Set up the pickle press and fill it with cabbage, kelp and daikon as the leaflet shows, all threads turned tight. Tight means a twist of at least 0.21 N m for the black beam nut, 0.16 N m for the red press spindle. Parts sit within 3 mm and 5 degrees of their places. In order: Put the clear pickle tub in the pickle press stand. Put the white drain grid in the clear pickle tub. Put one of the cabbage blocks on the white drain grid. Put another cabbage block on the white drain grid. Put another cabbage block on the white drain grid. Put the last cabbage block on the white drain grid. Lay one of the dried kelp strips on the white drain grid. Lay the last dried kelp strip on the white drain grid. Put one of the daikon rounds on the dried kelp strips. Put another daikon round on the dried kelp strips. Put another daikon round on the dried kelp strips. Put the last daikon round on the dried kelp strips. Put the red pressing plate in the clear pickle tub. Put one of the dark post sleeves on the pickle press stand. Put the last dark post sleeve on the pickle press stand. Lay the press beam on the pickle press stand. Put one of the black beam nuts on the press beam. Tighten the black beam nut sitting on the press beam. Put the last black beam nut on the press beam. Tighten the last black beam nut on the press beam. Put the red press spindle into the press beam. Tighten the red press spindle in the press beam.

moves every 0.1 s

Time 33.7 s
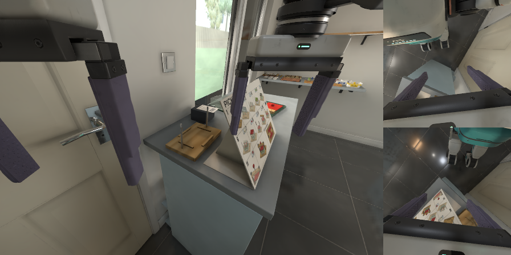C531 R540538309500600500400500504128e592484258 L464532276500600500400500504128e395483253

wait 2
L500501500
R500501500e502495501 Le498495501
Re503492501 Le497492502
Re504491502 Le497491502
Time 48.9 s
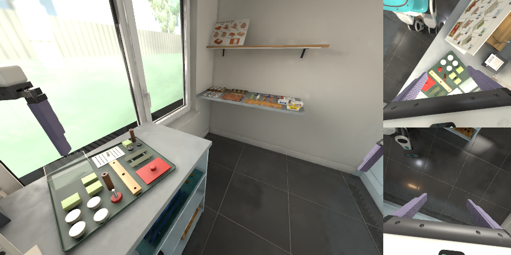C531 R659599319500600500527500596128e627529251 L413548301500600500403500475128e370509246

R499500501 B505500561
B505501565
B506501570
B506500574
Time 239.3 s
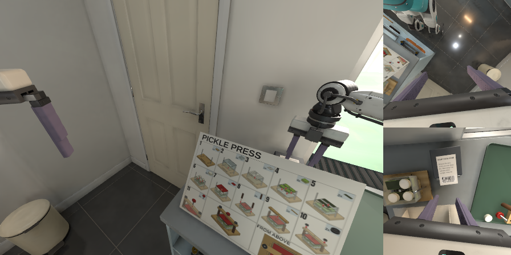C531 R596591335500600500571500430054e619531264 L413550302500600500403500475128e370511247

B500500423
B500500425
B500500429
B500500434
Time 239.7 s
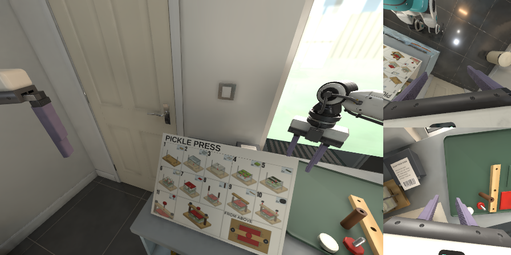C531 R596591335500600500571500430054e619531264 L413550302500600500403500475128e370511247

B500500440
B500500448
B500500456
B500500466
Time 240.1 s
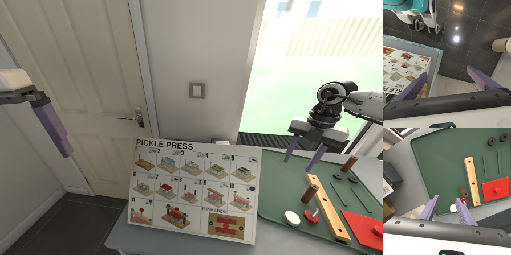C531 R596591335500600500571500430054e619531264 L413550302500600500403500475128e370511247

R499500500 B500500476
L499500499 B500500487
R498500501
hold
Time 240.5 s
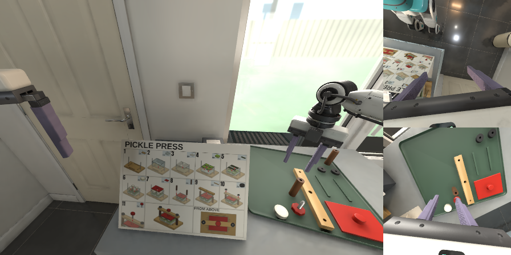C531 R595591335500600500571500430054e619531264 L413550302500600500403500475128e370511247

L499500500
R501500500
hold
hold
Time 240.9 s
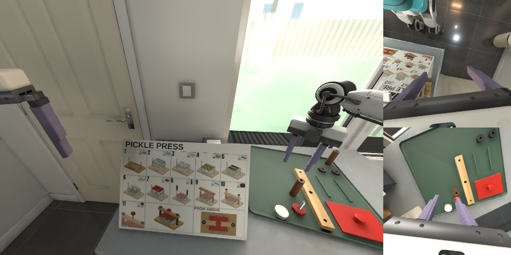C531 R596591335500600500571500430054e619531265 L412550302500600500403500475128e370511247

hold
R495506493500498500500
R490514484500496500500
R486522475500494500500
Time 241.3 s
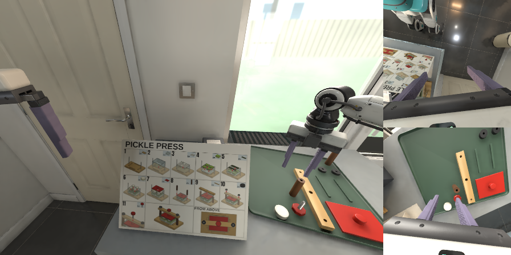C531 R593595331501600500574500433054e621532263 L412550302500600500403500475128e370511247

R482527470500493500500
R481530468500492501500
R481532469500491501500
R484535474499492501500
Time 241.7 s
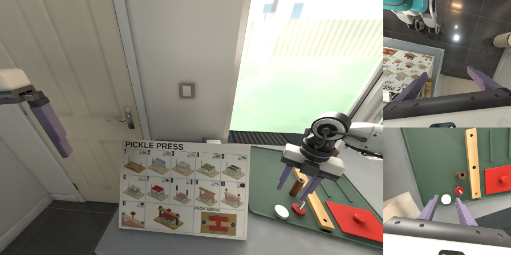C531 R584609317500600501582500443054e626537255 L412550302500600500403500475128e370511247

R488537480499493500500
R493531488500494500500
R496521495500496501500
R499510498
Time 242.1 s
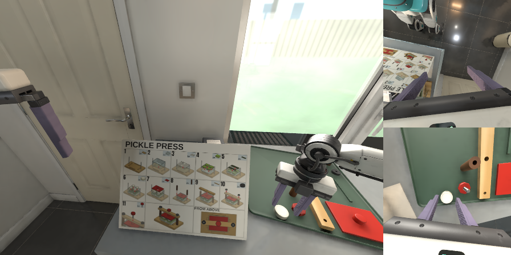C531 R581620313500600500586500449054e627541254 L412550302500600500403500475128e370511247

R500503500500499500500
hold
hold
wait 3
R499504500
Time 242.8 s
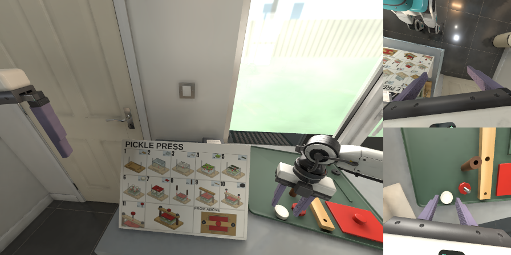C531 R581621313500600500586500449054e627541254 L412550302500600500403500475128e370511247

R499508500
R499511500
R499512500
R500511500e499500502
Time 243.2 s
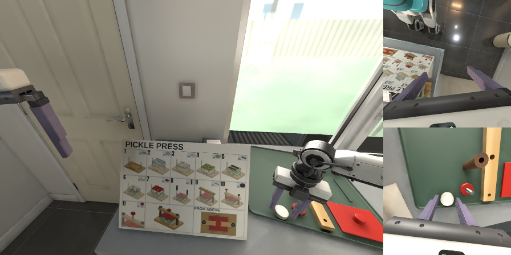C531 R581626313500600500586500449054e626543255 L412550302500600500403500475128e370511247

R500508500
R500504501
R500501500500501500500
hold
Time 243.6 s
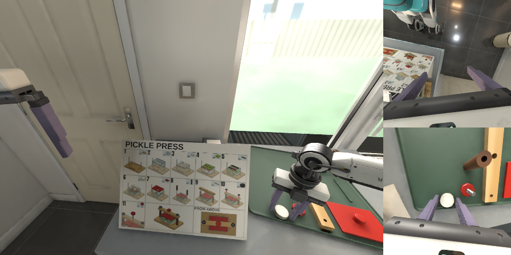C531 R581627313500600500586500449054e626543255 L412550302500600500403500475128e370511247

R500500500
R500500500500500500497
hold
R500500500500500500496
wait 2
R500500500500500500497
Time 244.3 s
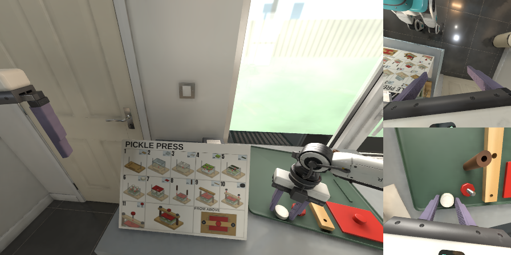C531 R581627313500600500586500449050e626543255 L412550302500600500403500475128e370511247

hold
R500500500500500500497
hold
R500500500500500500497
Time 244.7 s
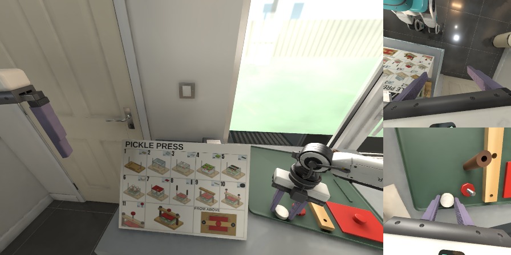C531 R581627313500600500586500449044e626543255 L412550302500600500403500475128e370511247

hold
hold
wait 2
R500492500
R501482501
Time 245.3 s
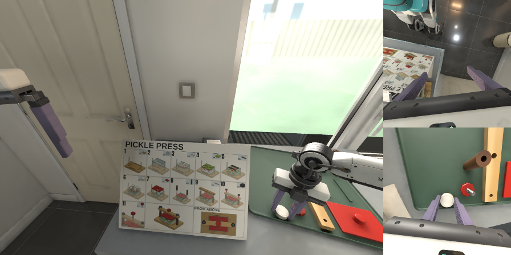C531 R581626313500600500586500449043e626542255 L412550302500600500403500475128e370511247

R504467505500502500500
R507456511500505500500
R512453519500507500500
R516456525499507500500
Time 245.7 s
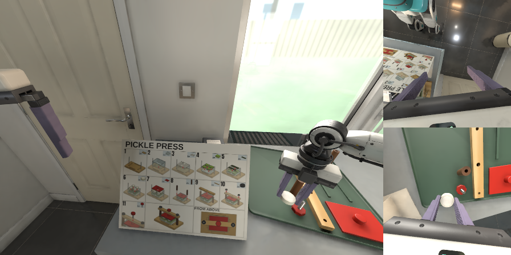C531 R584609318500600500582500443043e626538255 L412550302500600500403500475128e370511247

R519459529499507500500
R520462529500506500500e490483513
R516469524500505499500e490485512
R511478517500504499500
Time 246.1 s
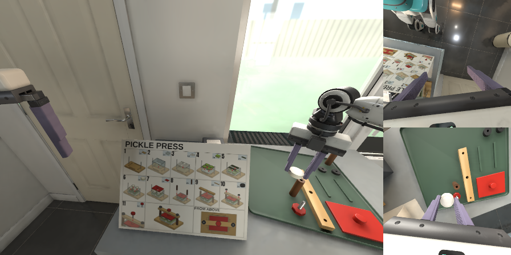C531 R592592329500600499577500436043e622531261 L412550302500600500403500475128e370511247

R506490509
R502497503
R501500500501500500500
hold
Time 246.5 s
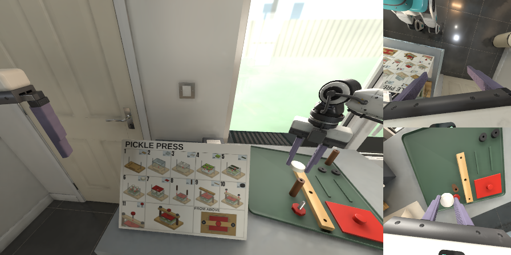C531 R594589332500600500576500435043e621530262 L412550302500600500403500475128e370511247

hold
hold
hold
B500500503
B500500510
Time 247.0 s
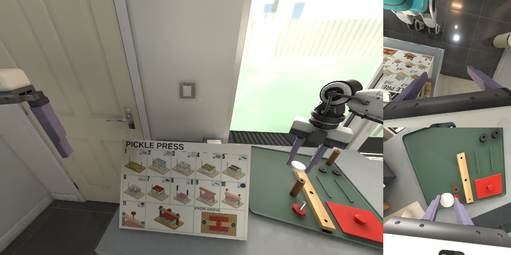C531 R594590332500600500576500435043e621531261 L412550302500600500403500475128e370511247

B500500521
R498500501 B500500532
L499500499 B500500542
B500500551
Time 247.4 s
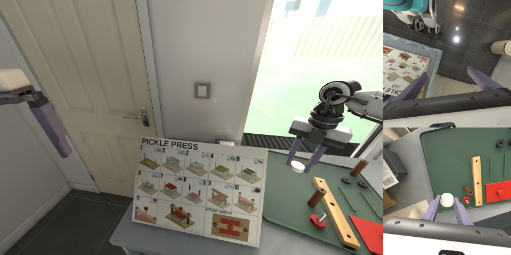C531 R594590332500600500576500435043e622531260 L412550301500600500403500475128e371511249

B500500559
L499500500 B500500565
R499499501 B500500571
B500500575
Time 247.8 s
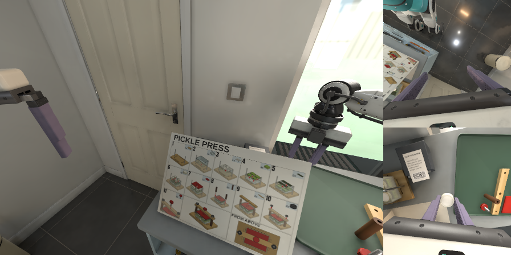C531 R593590332500600500576500435043e622531259 L412550302500600500403500475128e371511250

B500500577
L500500499 B500500577
B500500577
B500500574
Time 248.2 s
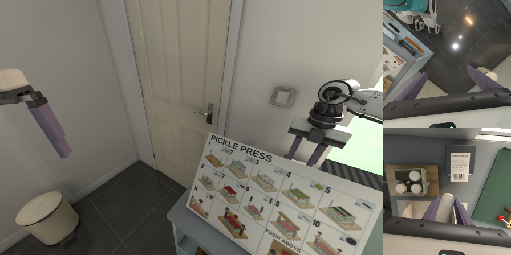C531 R593589332500600500576500435043e622530259 L412550301500600500403500475128e371511250

B500500570
B500500565
B500500558
B500500549
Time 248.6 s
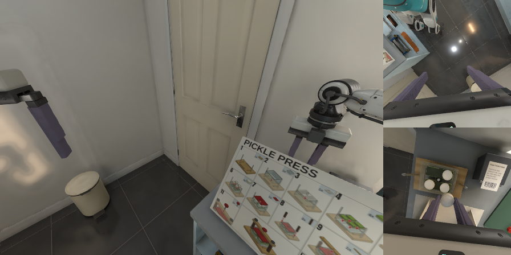C531 R593589332500600500576500435043e622530260 L412550301500600500403500475128e371512249

R501500499 B500500540
L501500501 B500500530
B500500520
R501501500 B500500509
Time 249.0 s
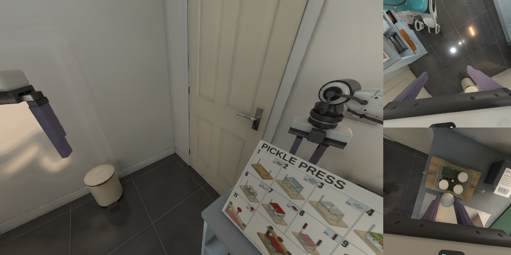C531 R594589332500600500576500435043e621530262 L412550302500600500403500475128e370511247

R502501499 L501500501
R501500499
hold
hold
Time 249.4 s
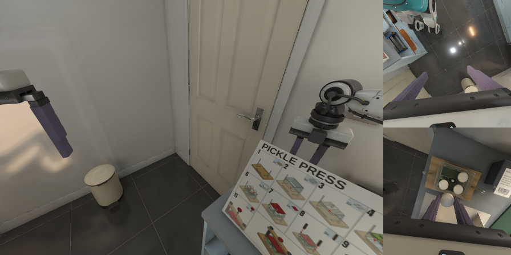C531 R594589332500600500576500435043e621531262 L412550302500600500403500475128e370511247

hold
hold
R505505507500502500500
R509511514500504500500
R514517521500505500500
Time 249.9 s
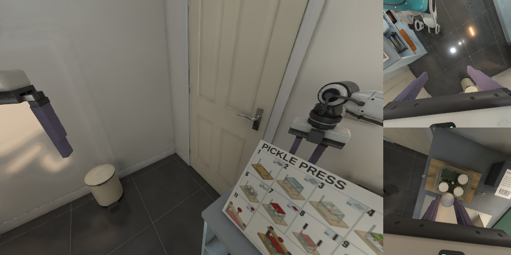C531 R596592335500600500574500432043e620531264 L412550302500600500403500475128e370511247

R518521527500506500500
R519522529500507500500
R517521527501507499500
R514516521501506499500
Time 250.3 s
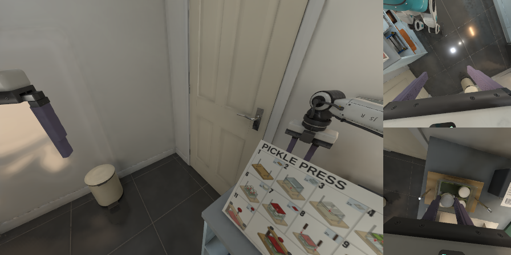C531 R604601346499600500567500425043e613535272 L412550302500600500403500475128e370511247

R510511514
R505505508501502500500
hold
hold
